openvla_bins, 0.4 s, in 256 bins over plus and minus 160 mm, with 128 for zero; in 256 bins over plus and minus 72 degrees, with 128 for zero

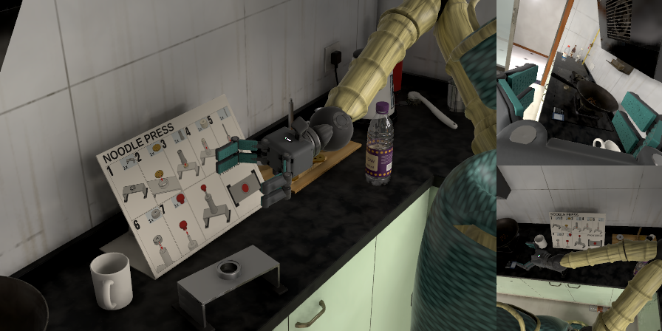R -16 23 1240, -75 41 -52, -66 -47 59, 112. Base. Camera 1770, -3 -88 -48

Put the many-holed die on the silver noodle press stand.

128 128 128 128 128 128 255 148 126 111
